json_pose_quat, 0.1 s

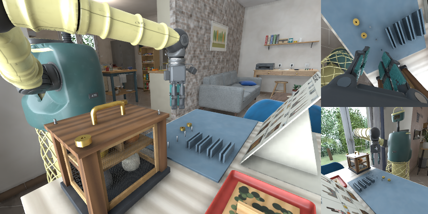R 722 1 160, 1 -1 -100, 56 -83 1, 36. Base. Camera 970 -546 328, -49 82 -29, 86 50 -3
{"arm": {"position": [0.722, 0.001, 0.160], "rotation": [0.007, 0.956, 0.292, 0.004], "gripper": 0.036}, "base": [0.000, 0.000, 0.000]}

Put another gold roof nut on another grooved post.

{"arm": {"position": [0.721, 0.038, 0.124], "rotation": [0.001, 0.893, 0.450, 0.006]}}
